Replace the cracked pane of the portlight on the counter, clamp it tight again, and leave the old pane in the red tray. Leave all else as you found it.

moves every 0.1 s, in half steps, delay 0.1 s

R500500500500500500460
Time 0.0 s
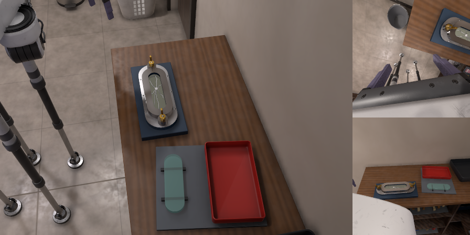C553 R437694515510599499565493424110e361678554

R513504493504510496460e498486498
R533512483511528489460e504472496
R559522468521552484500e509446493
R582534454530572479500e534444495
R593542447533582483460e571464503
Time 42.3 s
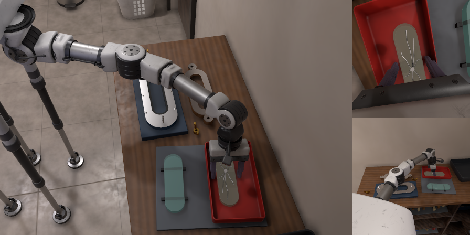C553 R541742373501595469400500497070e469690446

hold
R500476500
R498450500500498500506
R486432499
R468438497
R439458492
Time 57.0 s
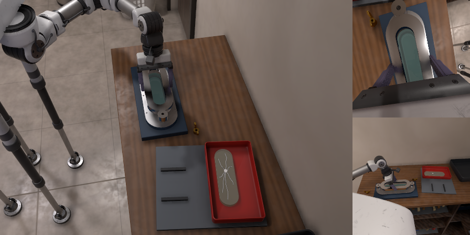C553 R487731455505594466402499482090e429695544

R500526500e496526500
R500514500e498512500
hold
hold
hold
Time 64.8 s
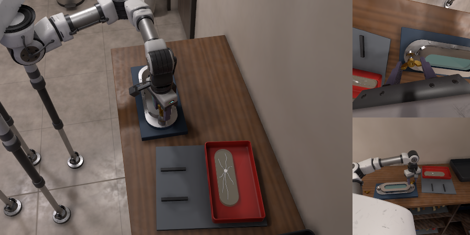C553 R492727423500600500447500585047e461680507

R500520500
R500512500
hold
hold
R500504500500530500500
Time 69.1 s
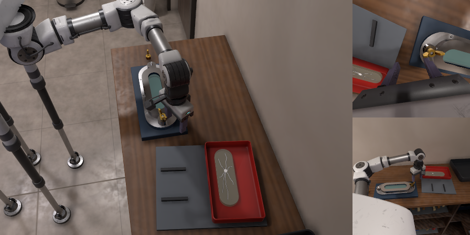C553 R502728413499600500437499578062e466680495

R450500527500478500500
R475500555500478500500e479508556
R506500566500476500500
R536502561500476502500
R556502537500478502500
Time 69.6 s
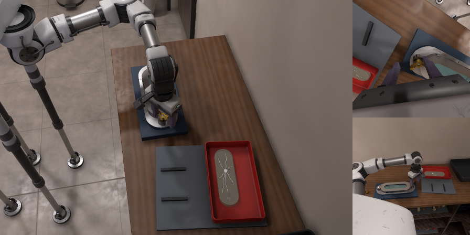C553 R494728419500600499423500564062e463681504

R565502504502478500500
R552500471502478498500
R526500451500478498500
R491500449500478500500
R462500457500478500500
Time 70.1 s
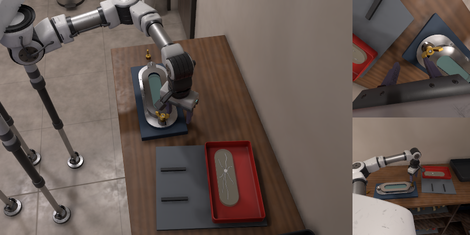C553 R505729419500600500412500547062e465680499

R448500483500478500500
R446500521498476500500
R463500552498476500500
R488500567500478500500
R520500562500478500500
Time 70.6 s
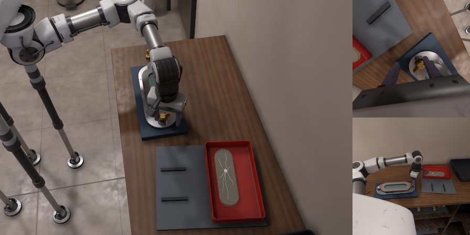C553 R496729417500600500405500530061e463679503

R549500550500478502500
R560502518500478502500
R552502481502478500500
R530500455502478498500
R503500443500478498500
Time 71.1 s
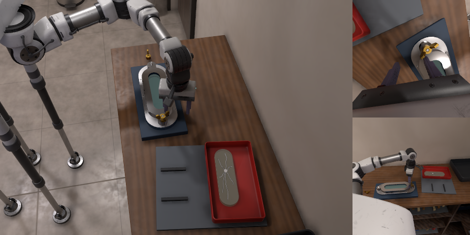C553 R505729427499600500400499509062e462679505

R474500456500478498500
R448500481500476500500
R443500513500476500500
R454500541498478500500
R466506541500482500500
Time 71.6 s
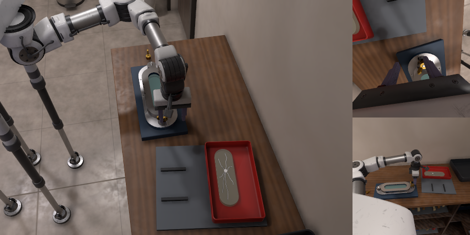C553 R499729420500600500401500488061e463678502

R467514517e490516525
R476516496500498502471e500516504
R487510491
hold
hold
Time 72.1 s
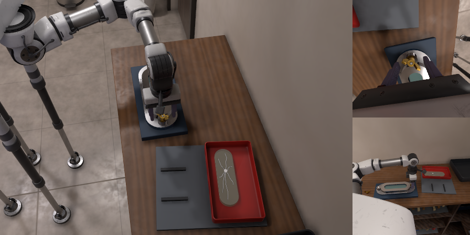C553 R492732423500600500402500480062e461680508

hold
hold
hold
hold
R500500500500520500500
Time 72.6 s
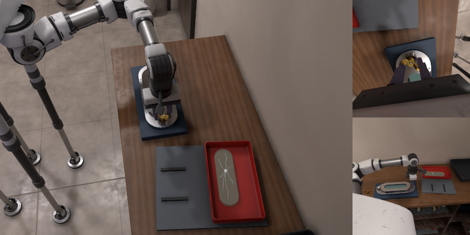C553 R492731423500600500402500481033e461679508

R500500500500554500500
R500500500500582500500
R500500500500592500500
R500500500500592500500
R500500500500592500500
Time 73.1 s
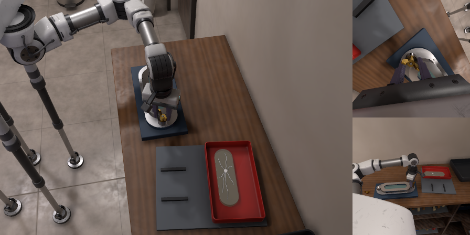C553 R492731423500600500407500536033e461681508

R500500500500574500500
R500500500500540500500
hold
hold
R500500500500504500518
hold
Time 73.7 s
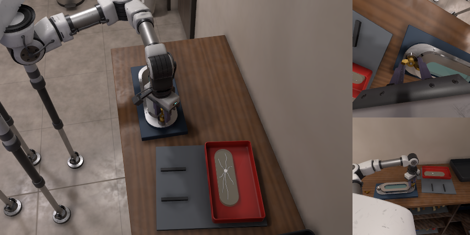C553 R492731423500600499428500569034e461682508

hold
hold
hold
hold
hold
hold
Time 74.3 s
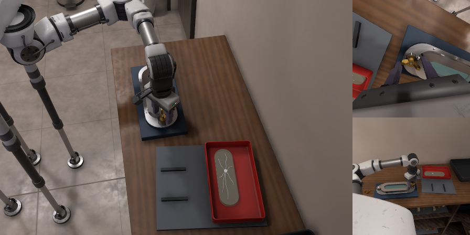C553 R492731423500600499429500571052e461682508

R500476500
R500452504502502500512
R498444522501504494500
R494454547501508488500
R492470583500516478500e448494583
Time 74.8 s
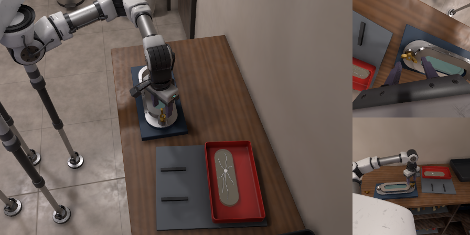C553 R492723426503600500431502572055e460678509

R488482610501522472500e426504605
R487490622505524467500e408512615
R485490622505524469500
R485492622508524475500
R484496624509524485500
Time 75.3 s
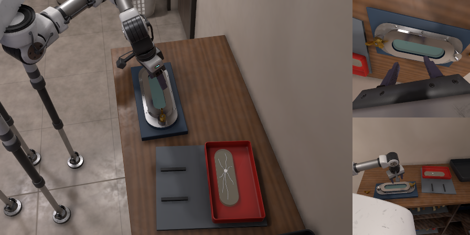C553 R488719454528596500448515584064e441679534

R480502624508524497500
R475506623507522509500
R473510621508522519500
R473514623507524528500e424518529
R471516623505524534500e434502522
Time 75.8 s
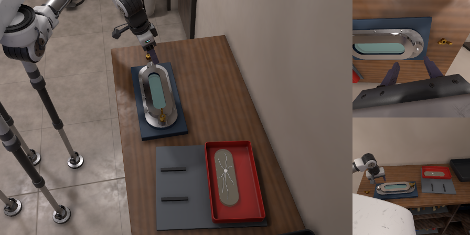C553 R482720486524597500466508594064e413684551

R471518619503524534500e439476516
R475522595504518526500
R482534566502514518500
R491546535501508512500
R496554518
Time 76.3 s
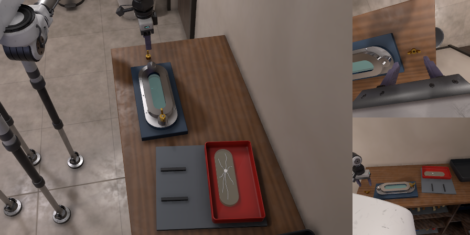C553 R477726510501600499482501598064e399683555

R499556506
R498550500
R500530500
hold
hold
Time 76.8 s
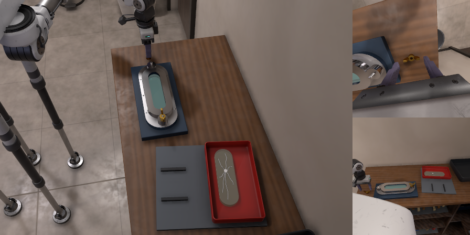C553 R476737511500600500482500598064e398689556

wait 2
R502518500500506500500
R504538500500512500500
R504548500500510500500
R502540500
R500524500
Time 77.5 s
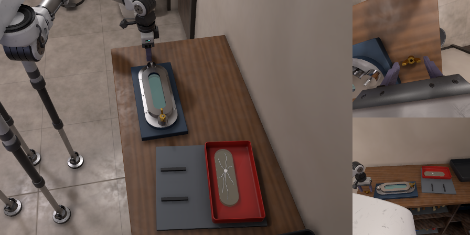C553 R477743511500600500487500599064e398692556

hold
hold
R500500500500500500460
R500500500500500500460
R500500500500500500460
hold
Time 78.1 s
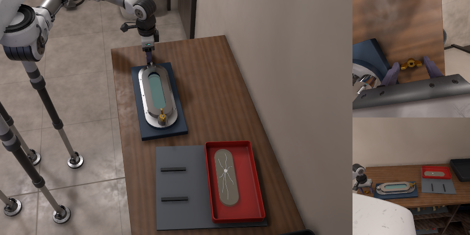C553 R477747511500600500488500599058e398694556

R498500500500500500460
R500500500500500500490
R500500500500500500490
R500500500500500500490
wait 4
R500476500
